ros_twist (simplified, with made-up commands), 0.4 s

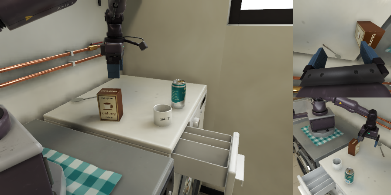R 444 199 144, -4 4 -100, -72 -69 1, 94. Camera 15 -365 338, 66 64 -40, 68 -73 -3

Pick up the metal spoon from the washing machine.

twist: {linear: {x: -0.010, y: 0.207, z: -0.092}, angular: {x: -0.03, y: -0.03, z: 0.63}}
gripper: {position: 0.094}
